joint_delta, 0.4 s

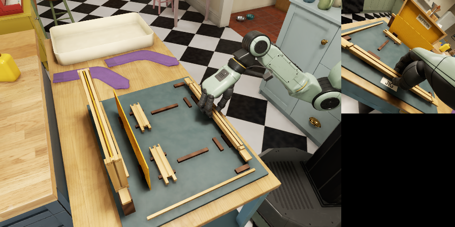R joints 9 11 117 20 -93 -25, 592 4 60, 3 2 -100, 92 38 4, 16, tips 20 38 148, 30 74 150, 8 74 149, -13 45 71. Torso joints 605. Base. Camera 775 577 658, -3 -68 -73, -100 4 1

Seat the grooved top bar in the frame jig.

R510481491544593483485t502521493i498488496m499490495r500500500 B500500500
